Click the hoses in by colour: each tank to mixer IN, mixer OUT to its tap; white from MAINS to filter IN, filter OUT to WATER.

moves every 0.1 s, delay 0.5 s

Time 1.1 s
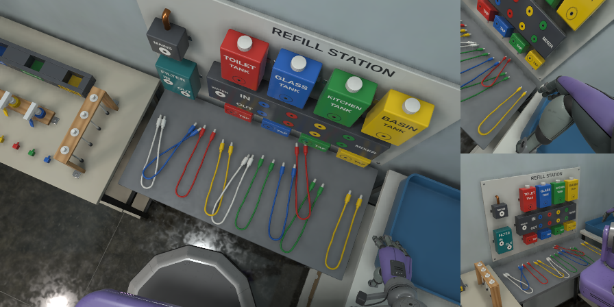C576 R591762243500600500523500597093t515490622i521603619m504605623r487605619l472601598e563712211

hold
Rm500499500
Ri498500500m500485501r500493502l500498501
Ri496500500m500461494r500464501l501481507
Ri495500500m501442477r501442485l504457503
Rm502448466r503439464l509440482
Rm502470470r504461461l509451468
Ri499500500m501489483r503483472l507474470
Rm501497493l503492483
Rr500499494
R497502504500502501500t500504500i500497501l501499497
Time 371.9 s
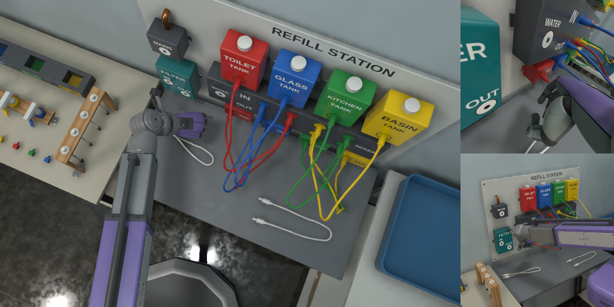C576 R464788350492595531599505511007t517529604i518566605m506536587r491532579l482532570e440736303

R476528505497484510500
R488520502498492506500
R497510499
R500503499
hold
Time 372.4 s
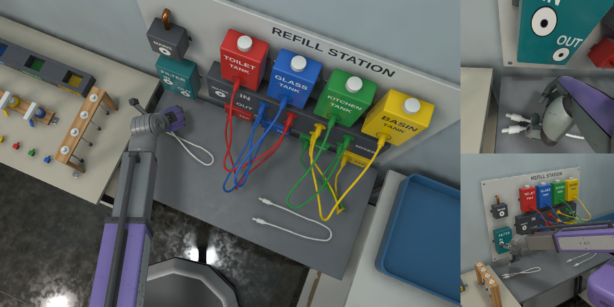C576 R439808356463593507575525561007t517529604i518566605m506536587r491532579l482532570e439749309

hold
R501501500501504498500
R501504502501510495500
R500507504502517491500
R500509505503521489500
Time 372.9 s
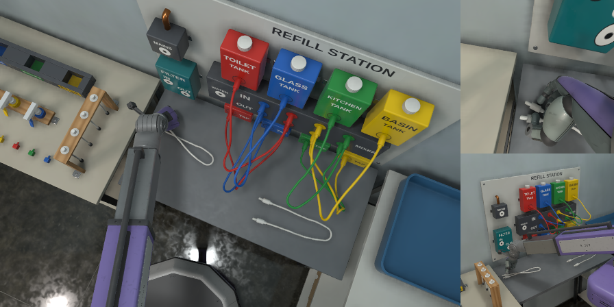C576 R434815356457590501567531567007t517529604i518566605m506536587r491532579l482532570e439753311

R500511504503517490500
R501513503502512493500
R501512501501506496500
R501509499
hold
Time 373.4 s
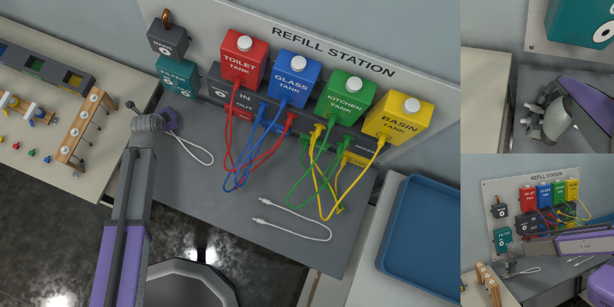C576 R435818358465593509579524556007t517529604i518566605m506536587r491532579l482532570e431756311

R500502499
R500501499
hold
hold
Rt499503501i500497500
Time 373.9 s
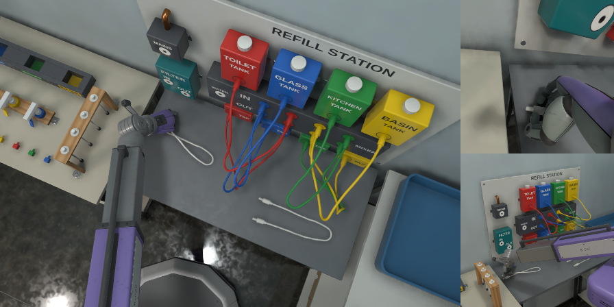C576 R435823359475596515588516544007t518529604i518566605m506536587r491532579l482532570e426762313

Rt499505500i500496499
Ri500495499
Ri501495500
Rt499503500i501496500
Rt499500500i500499500
